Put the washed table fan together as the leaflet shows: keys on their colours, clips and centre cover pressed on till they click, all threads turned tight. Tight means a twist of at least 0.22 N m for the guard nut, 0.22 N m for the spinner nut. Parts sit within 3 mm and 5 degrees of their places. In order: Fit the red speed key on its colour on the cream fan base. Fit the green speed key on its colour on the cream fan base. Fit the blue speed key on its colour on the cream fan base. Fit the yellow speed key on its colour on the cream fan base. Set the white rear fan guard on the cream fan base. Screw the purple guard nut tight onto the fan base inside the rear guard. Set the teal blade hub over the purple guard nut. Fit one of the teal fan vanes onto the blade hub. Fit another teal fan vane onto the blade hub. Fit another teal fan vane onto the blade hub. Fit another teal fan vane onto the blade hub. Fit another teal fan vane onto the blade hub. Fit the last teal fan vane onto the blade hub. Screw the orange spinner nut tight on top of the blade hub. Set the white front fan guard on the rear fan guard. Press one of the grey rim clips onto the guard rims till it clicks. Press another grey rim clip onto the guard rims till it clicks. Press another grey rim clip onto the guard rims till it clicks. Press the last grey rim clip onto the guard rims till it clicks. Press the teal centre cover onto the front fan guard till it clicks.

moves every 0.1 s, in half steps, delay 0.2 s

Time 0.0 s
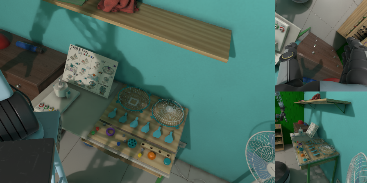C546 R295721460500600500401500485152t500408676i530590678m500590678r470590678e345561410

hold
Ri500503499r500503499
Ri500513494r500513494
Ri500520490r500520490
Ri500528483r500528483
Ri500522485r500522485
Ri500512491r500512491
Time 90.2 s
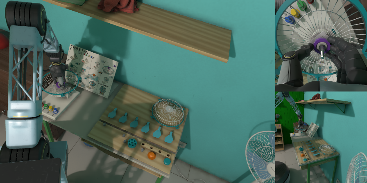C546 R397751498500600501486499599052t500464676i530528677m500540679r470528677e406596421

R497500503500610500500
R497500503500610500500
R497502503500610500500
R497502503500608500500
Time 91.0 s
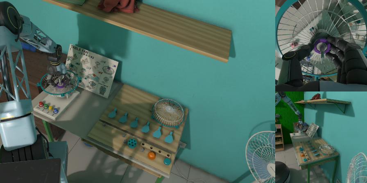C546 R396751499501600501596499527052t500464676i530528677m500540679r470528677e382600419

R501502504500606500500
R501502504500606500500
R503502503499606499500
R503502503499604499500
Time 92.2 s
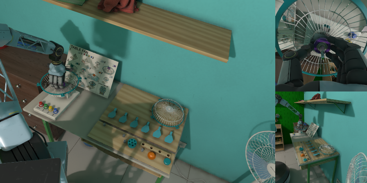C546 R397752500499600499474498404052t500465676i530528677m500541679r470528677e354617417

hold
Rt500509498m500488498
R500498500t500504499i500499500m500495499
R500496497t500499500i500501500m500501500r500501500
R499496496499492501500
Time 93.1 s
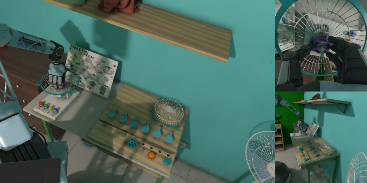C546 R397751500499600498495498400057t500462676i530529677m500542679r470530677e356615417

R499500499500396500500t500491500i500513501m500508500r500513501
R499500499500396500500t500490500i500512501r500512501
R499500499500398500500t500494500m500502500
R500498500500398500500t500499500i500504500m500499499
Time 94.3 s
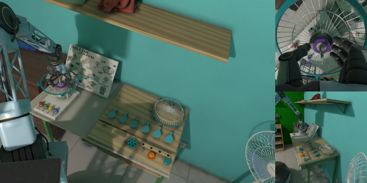C546 R397751499501600501577498564068t500453676i530544678m500545678r470544678e384599419

R501498499499394501500
R503500500499392501500
R503500500500392500500
R503500500501392501500
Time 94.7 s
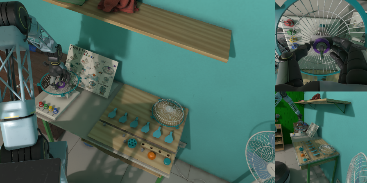C546 R397751499500600501513499599068t500453676i530544678m500545678r470544678e396597420

R501500499500394500500
R503500500500392500500
R500500500500390500500
R500500500499388501500
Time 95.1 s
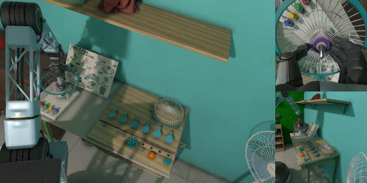C546 R397751499499600501449499586068t500453676i530544678m500545678r470544678e408596422

R501500501499388501500
R501502501500388500500
R500500503501390501500
R500500500500392500500
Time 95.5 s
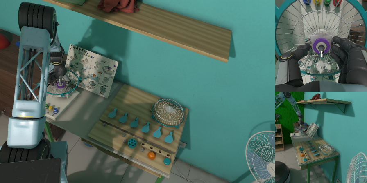C546 R398751499499600500403499524068t500453676i530544678m500545678r470544678e421597424

R501500501500394500500
R499500501500394500500t500503500i500497500m500497500r500498500
R499500501499394501500t500504500i500498500m500498500e547518509
R500502500500406500500t500502500
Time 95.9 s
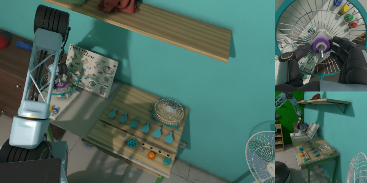C546 R397751499499600499413498450068t500453676i530544678m500544678r470544678e432600426

R500502500500442500500t500504500i500496500m500496500r500495500
R499502499t500507500i500493500m500493500r500492500
R500502500500502500500t500510500i500490500m500490500r500489500
R500502500500518500500t500512500i500488500m500488500r500488500
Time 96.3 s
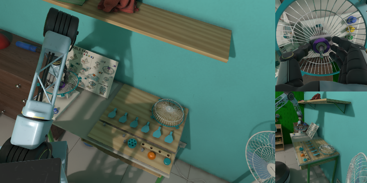C546 R398752499499600498443498418057t500459676i530538678m500539678r470538678e437603427

R501500501500554500500t500503499i500499499m500498499r500499499
R503500500500588500500t500510497i500499499m500494498r500499498
R501502499500608500500t500517495i500497498m500489497r500496498
R501500499500612500500t500519494i500494498m500487497r500494498
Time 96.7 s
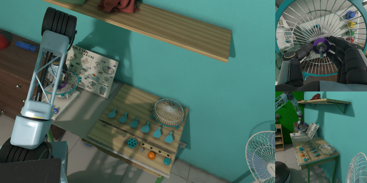C546 R398752499499600498419498441054t500462676i530533677m500540678r470532678e432601426

R500500497500612500500t500520495i500492499m500484497r500492499
R499500496500612500500m500482497
R497498497500612500500t500519495m500481497
R497498497499612499500r500496499
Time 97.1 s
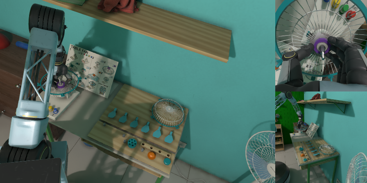C546 R398752499498600500401498515052t500465675i530528676m500540678r470527676e422598424

R496500499499612499500i500496499
R496500499499612499500
R497500500499612499500
R497500500499612499500
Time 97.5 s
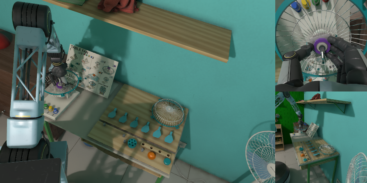C546 R398752498498600501441498581052t500465675i530527677m500540678r470526676e410596423

R496500501500610497500
R496500501500610497500
R496500501499610499500
R497500503500610500500
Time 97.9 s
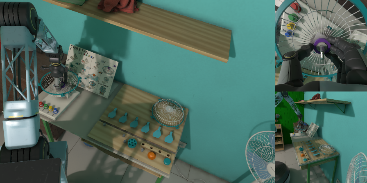C546 R397752498500600501525499597052t500465676i530527677m500540678r470526676e397597421

R499500501500608500500
R499500501500606500500
R500500503497606500500
R500500503497608500500
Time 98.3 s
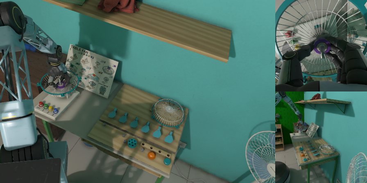C546 R396752499501600501585499553052t500465676i530527677m500540678r470526676e386599419

R500500503500608500500
R500500503500606500500
R501500501500606500500
R503500503499606501500
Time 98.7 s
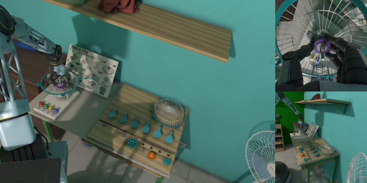C546 R396752499501600499598499481052t500465676i530527677m500540678r470526676e374603419

R504500501500604500500
R503500500500590500500
R503500500500564500500
R501500499500540500500
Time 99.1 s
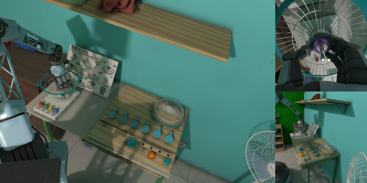C546 R396752500501600498569498428052t500465676i530527677m500540678r470526676e365609418

R501500499500528500500e484510499
R501500499501526501500
R501500499501526501500
R501498499500522500500
